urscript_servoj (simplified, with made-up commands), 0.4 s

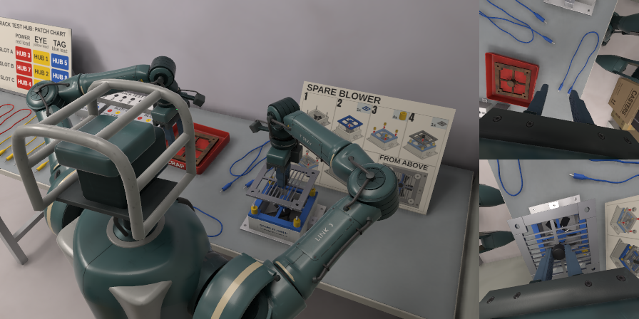R joints 107 17 -97 88 -73 88 -32, 458 -19 168, 0 1 -100, 98 22 0, 22. L joints 128 64 -107 115 -68 98 -27, 379 280 223, 1 -1 -100, -98 -22 0, 42. Torso joints 366. Base. Camera -224 -486 968, 56 50 -66, 62 -78 -7
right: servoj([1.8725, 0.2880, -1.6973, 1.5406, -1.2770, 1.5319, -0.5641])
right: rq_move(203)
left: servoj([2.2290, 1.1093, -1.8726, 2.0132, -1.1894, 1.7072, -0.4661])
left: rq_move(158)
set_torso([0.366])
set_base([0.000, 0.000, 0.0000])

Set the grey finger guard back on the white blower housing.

right: servoj([1.8657, 0.2486, -1.7170, 1.5499, -1.2792, 1.4954, -0.5232])
right: rq_move(224)
left: servoj([2.2302, 1.1092, -1.8729, 2.0155, -1.1906, 1.7097, -0.4641])
